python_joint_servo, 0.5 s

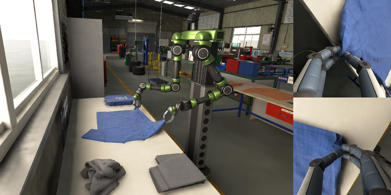R joints 21 -8 102 28 -64 134, 456 -314 47, 0 0 -100, -94 -34 0, 0, tips 0 -5 140, 12 7 144, -12 7 144. L joints -16 -45 116 86 -8 70, 324 158 71, 57 0 -82, 65 -60 46, 0, tips 0 4 146, 12 -11 145, -12 -8 148. Torso joints 718. Base. Camera 971 1612 746, -29 -91 -28, -95 30 3
right.servo_j([0.364, -0.138, 1.781, 0.486, -1.123, 2.337])
right.gripper.move(0.000)
right.move_thumb(0.000, -0.005, 0.140)
right.move_index(0.012, 0.007, 0.144)
right.move_middle(-0.012, 0.007, 0.144)
left.servo_j([-0.274, -0.790, 2.028, 1.503, -0.143, 1.216])
left.gripper.move(0.000)
left.move_thumb(0.000, 0.004, 0.146)
left.move_index(0.012, -0.011, 0.145)
left.move_middle(-0.012, -0.008, 0.148)
torso.move(0.718)
base.move(0.000, 0.000, 0.000)

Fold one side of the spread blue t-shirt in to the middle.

right.servo_j([0.360, -0.126, 1.787, 0.480, -1.138, 2.349])
right.move_thumb(0.000, 0.014, 0.129)
right.move_index(0.012, -0.011, 0.135)
right.move_middle(-0.012, -0.011, 0.135)
left.servo_j([-0.217, -0.755, 2.159, 0.629, -0.334, 2.120])
left.move_thumb(0.000, -0.012, 0.137)
left.move_index(0.012, -0.004, 0.142)
left.move_middle(-0.012, 0.009, 0.140)
